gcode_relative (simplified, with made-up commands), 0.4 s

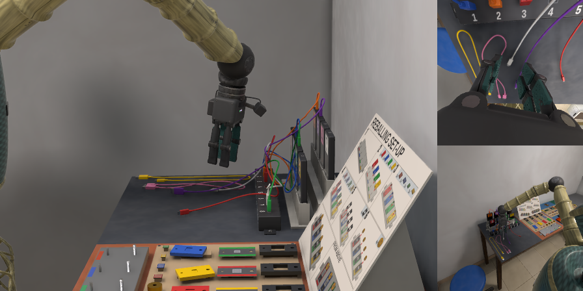R 695 -253 91, -13 9 -99, -58 -81 0, 42. Base. Camera 284 -1889 521, 23 94 -23, 97 -24 -3

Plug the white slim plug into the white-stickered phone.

G91 G1 X-20.6 Y17.5 Z-12.7 A7.4 B9.9 C-9.8 S41.8
